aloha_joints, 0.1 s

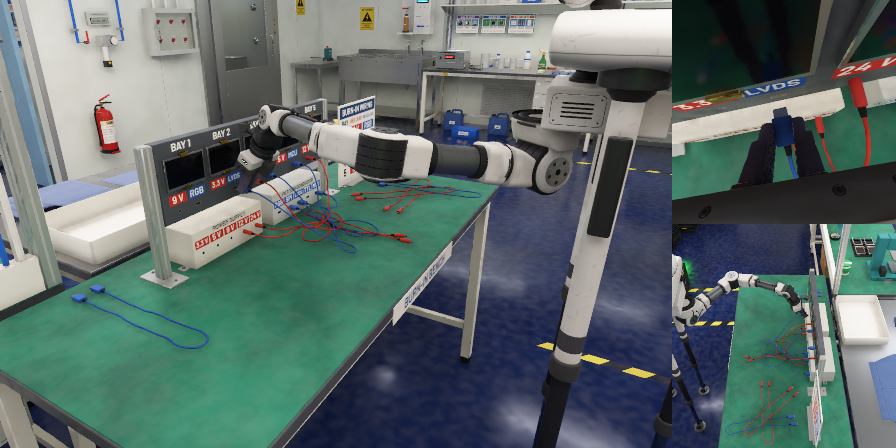R joints -49 99 90 78 -85 -64 -29, 945 95 170, 51 -4 -86, -6 -100 1, 19. Torso joints 613. Base. Camera 165 1074 587, 42 -82 -39, -89 -46 -1
[-0.861, 1.721, 1.576, 1.362, -1.481, -1.109, -0.502, 0.17, 0.613, 0.000, 0.000, 0.000]

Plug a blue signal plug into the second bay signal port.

[-0.856, 1.720, 1.576, 1.352, -1.487, -1.115, -0.491, 0.09, 0.613, 0.000, 0.000, 0.000]
